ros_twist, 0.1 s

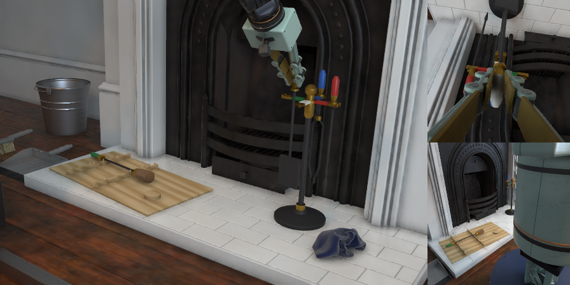R 713 -824 539, 70 -1 -71, 0 100 0, 20. Base. Camera -617 -1477 794, 78 54 -30, 58 -82 3

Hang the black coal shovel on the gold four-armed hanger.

twist: {linear: {x: 0.012, y: 0.002, z: -0.020}, angular: {x: 0.00, y: 0.00, z: 0.00}}
gripper: {position: 0.011}
cmd_vel: {linear: {x: 0.000, y: 0.000}, angular: {z: 0.00}}
